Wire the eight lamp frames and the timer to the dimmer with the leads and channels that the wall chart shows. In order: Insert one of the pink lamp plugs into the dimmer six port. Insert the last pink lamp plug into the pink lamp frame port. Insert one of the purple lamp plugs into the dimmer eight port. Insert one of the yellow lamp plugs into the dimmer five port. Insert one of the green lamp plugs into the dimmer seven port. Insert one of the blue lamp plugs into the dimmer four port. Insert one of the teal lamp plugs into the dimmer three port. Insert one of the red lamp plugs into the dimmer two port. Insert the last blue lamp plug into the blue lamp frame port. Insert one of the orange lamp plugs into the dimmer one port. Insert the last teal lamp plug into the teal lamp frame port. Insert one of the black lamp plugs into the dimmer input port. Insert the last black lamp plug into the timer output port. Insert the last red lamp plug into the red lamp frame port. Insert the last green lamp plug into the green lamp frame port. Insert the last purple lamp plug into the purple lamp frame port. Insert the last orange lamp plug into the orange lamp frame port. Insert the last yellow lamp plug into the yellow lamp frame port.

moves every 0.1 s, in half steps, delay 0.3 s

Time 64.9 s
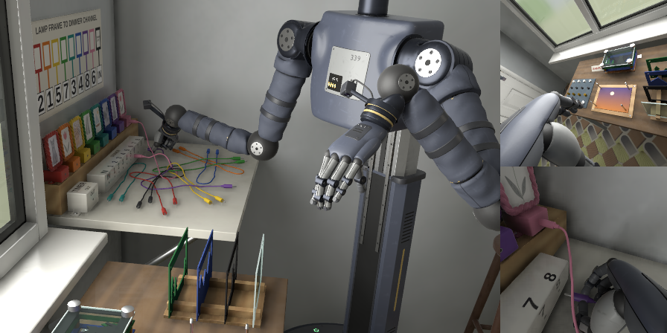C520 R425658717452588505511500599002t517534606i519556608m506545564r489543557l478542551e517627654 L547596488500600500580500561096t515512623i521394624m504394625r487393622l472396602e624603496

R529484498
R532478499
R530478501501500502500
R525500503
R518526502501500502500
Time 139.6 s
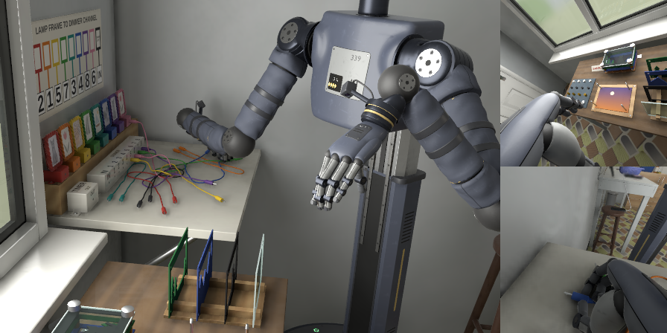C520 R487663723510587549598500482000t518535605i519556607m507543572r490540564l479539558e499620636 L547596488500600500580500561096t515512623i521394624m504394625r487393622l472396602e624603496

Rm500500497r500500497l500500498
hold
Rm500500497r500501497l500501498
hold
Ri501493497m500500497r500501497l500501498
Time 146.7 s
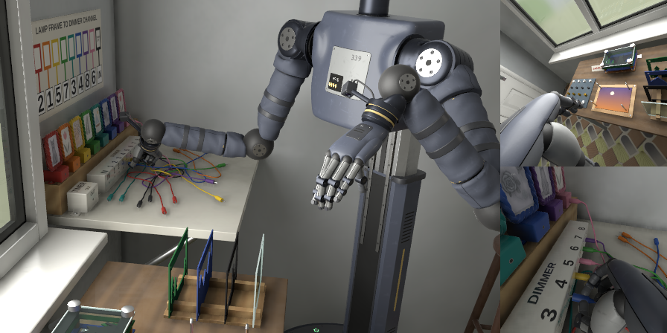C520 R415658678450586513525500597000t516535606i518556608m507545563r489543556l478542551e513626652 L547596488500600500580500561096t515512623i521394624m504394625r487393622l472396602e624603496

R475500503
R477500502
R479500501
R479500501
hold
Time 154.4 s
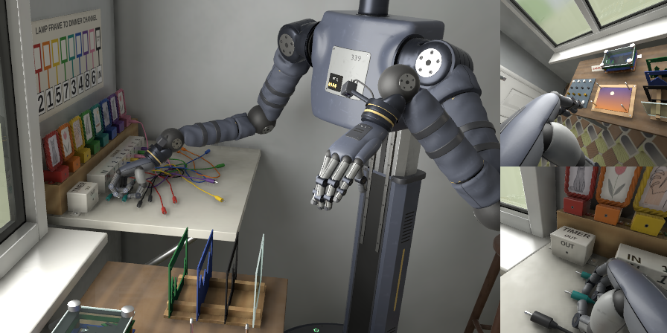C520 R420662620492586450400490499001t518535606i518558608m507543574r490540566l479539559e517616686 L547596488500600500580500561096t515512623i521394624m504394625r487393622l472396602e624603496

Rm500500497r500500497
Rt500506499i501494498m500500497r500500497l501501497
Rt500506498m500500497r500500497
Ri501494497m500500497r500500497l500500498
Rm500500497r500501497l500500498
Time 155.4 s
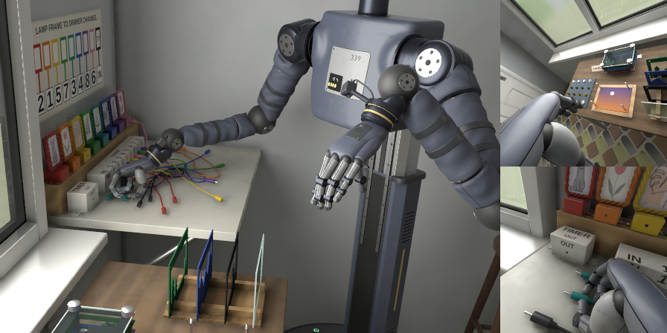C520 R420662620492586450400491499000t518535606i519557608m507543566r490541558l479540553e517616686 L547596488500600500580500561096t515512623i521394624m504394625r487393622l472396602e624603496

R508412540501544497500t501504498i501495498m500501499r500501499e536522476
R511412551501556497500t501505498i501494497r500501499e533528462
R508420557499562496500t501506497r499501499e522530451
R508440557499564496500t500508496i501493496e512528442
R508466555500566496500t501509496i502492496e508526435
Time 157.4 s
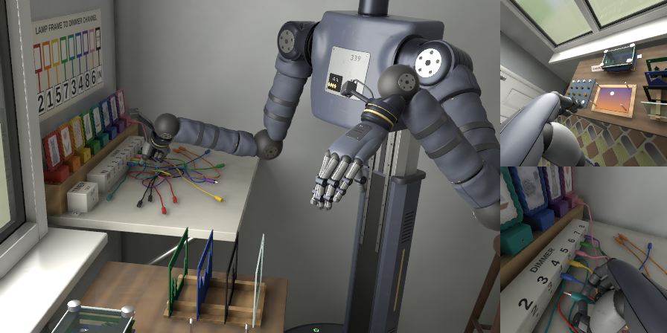C520 R422655667452588505511500599000t518535606i518556608m507545563r489543556l478541551e520628657 L547596489500600500580500561096t515512623i521394624m504394625r487393622l472396602e624603496

Rt501504498i501495497e498500490
R500500500i500496498
hold
hold
R496500500
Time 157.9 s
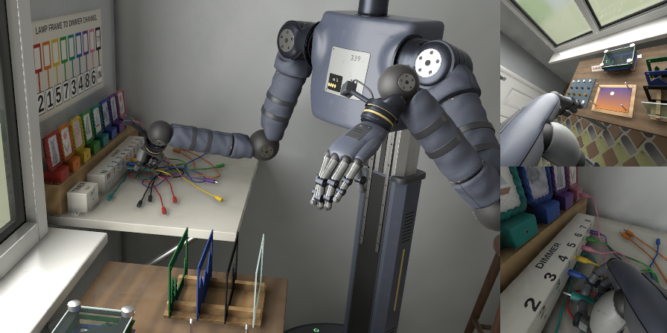C520 R419658667453588505511500599000t519535606i519556608m507545563r489543556l478541551e518627654 L547596488500600500580500561096t515512623i521394624m504394625r487393622l472396602e624603496

R492498501501502502500
R487498500
R487500500
R490500502
R493500503
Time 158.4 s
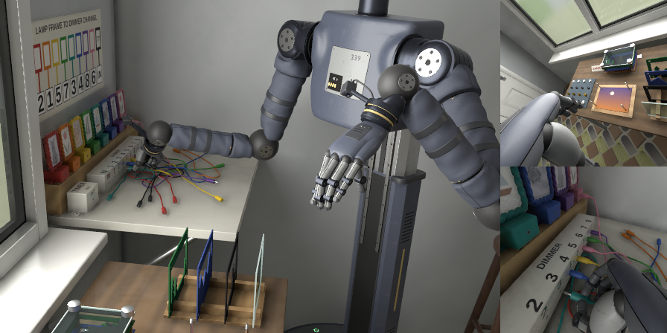C520 R418658667452587506512500599001t519535606i518556608m507545563r489543556l478541551e517627654 L547596488500600500580500561096t515512623i521394624m504394625r487393622l472396602e624603496

hold
R496500501t501505498i501495497
Rt501506498i501494497
Rt501507497i501493496
Rt502510495i502491495
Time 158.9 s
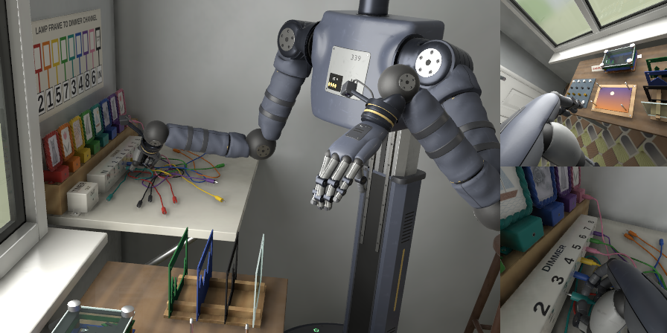C520 R416658668452587506512500599001t518535606i518556608m507545563r489543556l478541551e515627654 L547596488500600500580500561096t515512623i521394624m504394625r487393622l472396602e624603496

Rt502515492i503486491m500500501r500500501
R496500500500502500500t503517490i504484489
R494498500500504500500t503518490m500501500r500501500
R492498501500504500500i504483489
R490500502500506500500m500500499
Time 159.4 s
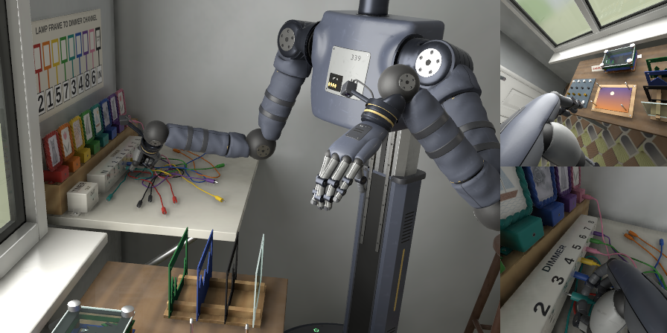C520 R416658668452587506512500599000t518535606i519556608m507545563r490542556l478541551e515627654 L547596488500600500580500561096t515512623i521394624m504394625r487393622l472396602e624603496

R488500502500506500500
R490500502500506500500
R490498502500506500500
R488498502500506500500
R484500504500506500500
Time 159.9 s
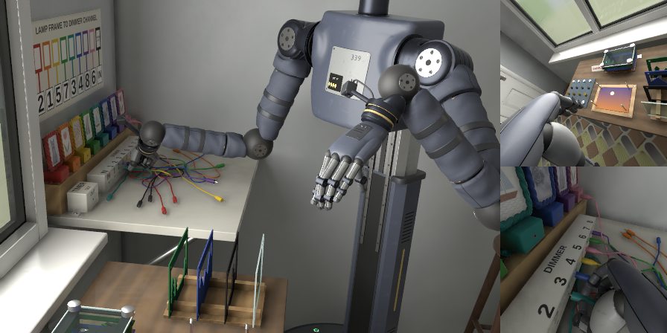C520 R415658668453588508516500599000t518535606i518556608m507545563r490543556l478541551e512626652 L547596488500600500580500561096t515512623i521394624m504394625r487393622l472396602e624603496

R482500503501508502500
R479498501501508502500
R477500502
R475500503
R479500501
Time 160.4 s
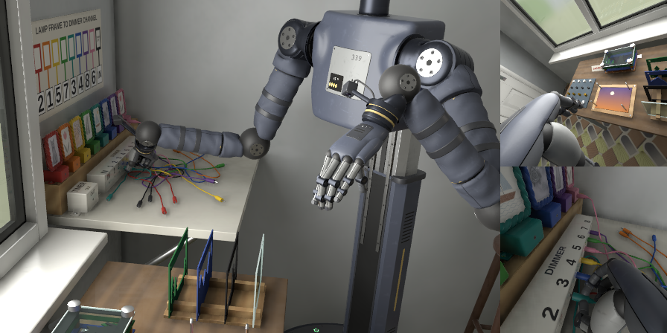C520 R414658667453588511523500597000t516536606i518556609m507545563r490543556l478541551e509625649 L547596488500600500580500561096t515512623i521394624m504394625r487393622l472396602e624603496

R479498501
Rt504517490i504482488
hold
hold
hold
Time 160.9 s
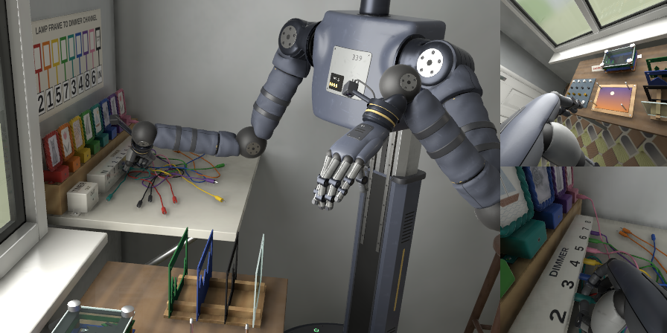C520 R412658668453588512524500597000t515536605i518557609m507545563r490543556l478541551e507624649 L547596488500600500580500560096t515512623i521394624m504394625r487393622l472396602e624603496

R485500501t504513493i503486491
R487500500t501504498i501495497
R492500501500500500500t500499500i500501500
R496502501t501497501i500502500
R502502499t501496500i500503500
R506502500t500495500i499504500
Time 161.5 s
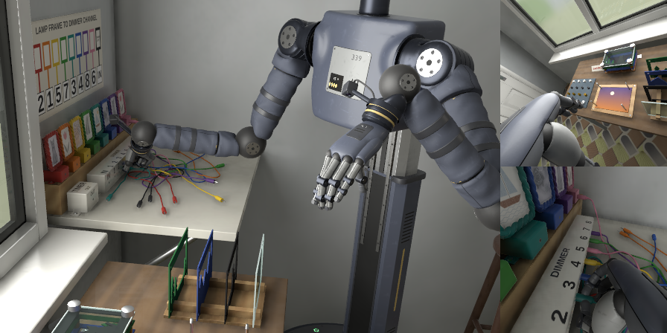C520 R411658668453587512524500597000t514536605i518558609m507545563r490543556l478541551e507624649 L547596488500600500580500561096t515512623i521394624m504394625r487393622l472396602e624603496

R506500500t501497500i499506499m500499505r500498503l500499501
R504498500t502499501m500499506r500499503l501498505
R507492502m500500506r500498506l500499504
R513482500m499500506r500499504l500499503
R525466493500494500500t501500500m499500505l500500502
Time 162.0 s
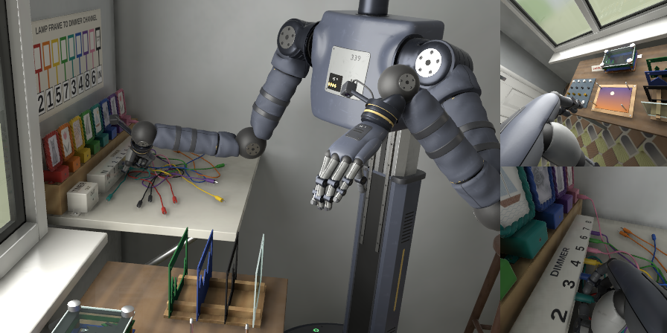C520 R412657667453588512524500597007t516531606i518563607m507544567r490542559l478540553e508625649 L547596488500600500580500561096t515512623i521394624m504394625r487393622l472396602e624603496

R538450481500486500500i500499500r500500502e536512516
R550440468500474500500i500498500m500500502r500500502l501500502e550514526
R557436457500462500500r500500502e561514531
R556448455500454500500r500500502l501500502e565512537
R551464455500446500500e566506546
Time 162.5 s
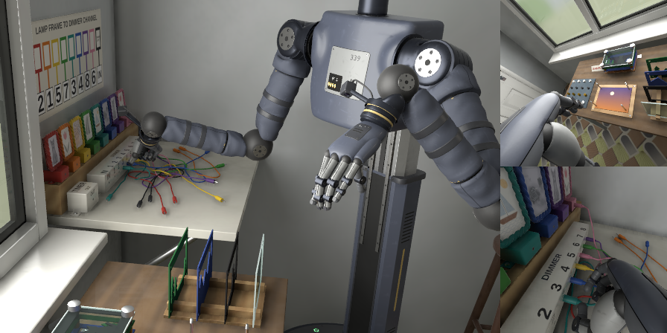C520 R420647664452588507513499599008t517531606i518565608m506544573r490541564l478540557e516627652 L547596488500600500580500561096t515512623i521394624m504394625r487393622l472396602e624603496

R541484461500440500500e569498558
R532502465500436500500e565488572
R528512466498432501500e560480580
R528512466498432501500e553472585
R526512467498432501500e540464590
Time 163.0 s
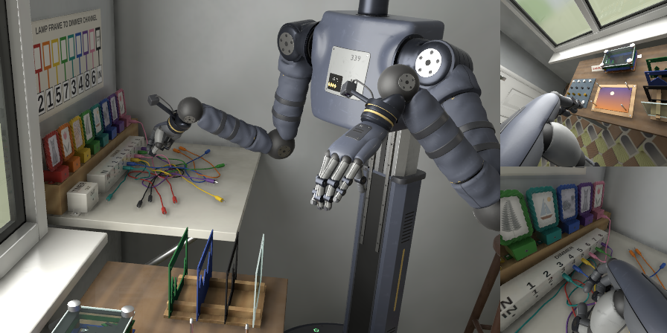C520 R433639652455588483463499593008t517531606i518564608m506543574r490541566l479539559e534628666 L547596488500600500580500561096t515512623i521394624m504394625r487393622l472396602e624603496

R526512467498432501500e528454592
R526514467498432501500e514444593
R523512466498432501500e495436594
R523514466497432499500e477428592
R523514466497432499500e458420588
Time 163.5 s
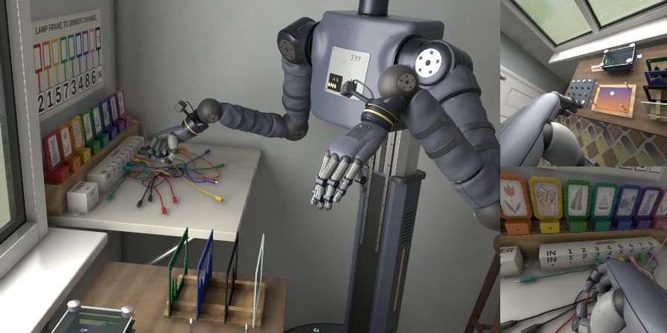C520 R441643641474587459415499552008t517531606i518564608m506543574r490541566l479539559e543617690 L547596488500600500580500561096t515512623i521394624m504394625r487393622l472396602e624603496

R523518466498436501500e443418577
R522522466498442501500e433422560
R522532468497456499500
R519540471499470498500
R514536480500482500500
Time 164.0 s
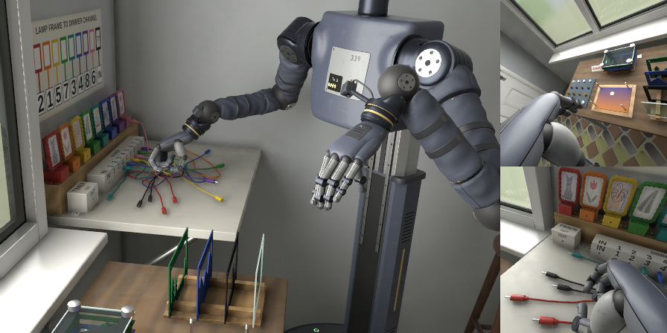C520 R450647631503587451400500494008t517531606i518564608m506543574r490541566l479539559e531597711 L547596489500600500580500561096t515512623i521394624m504394625r487393622l472396602e624603496

R508524488498490501500
R505512496
hold
R500500500
hold
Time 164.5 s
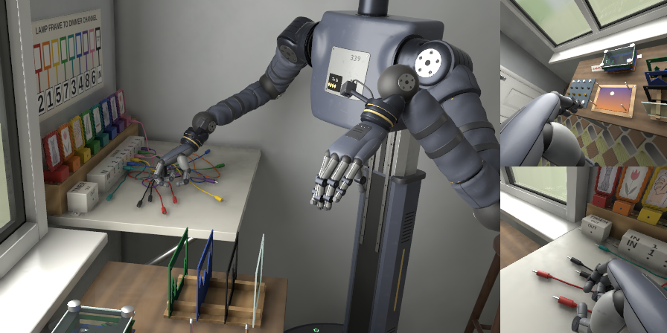C520 R454655626511586451403500477008t517531606i518564608m506543574r490541566l479539559e525593713 L547596488500600500580500561096t515512623i521394624m504394625r487393622l472396602e624603496

R499502498
R502510489
R505520479
R504528477
R505532479
R503528486
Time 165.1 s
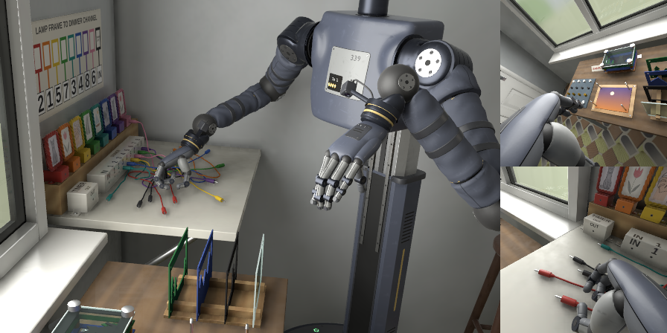C520 R454657624511586451403500477008t517531606i518564608m506543574r490541566l479539559e525597710 L547596488500600500580500561096t515512623i521394624m504394625r487393622l472396602e624603496

R502520493503502501500
R499510498
R502506499500500500500
Rt500499501
hold
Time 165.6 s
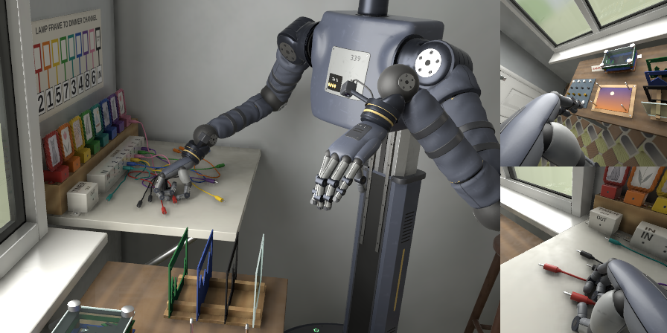C520 R455663620510587451402499478007t518531606i518563607m506543574r490541566l479539559e527602706 L547596488500600500580500561096t515512623i521394624m504394625r487393622l472396602e624603496

Rt500503501i500496501
Rt500504501
Ri501495500
Rt500503500i501495500
Ri501495500
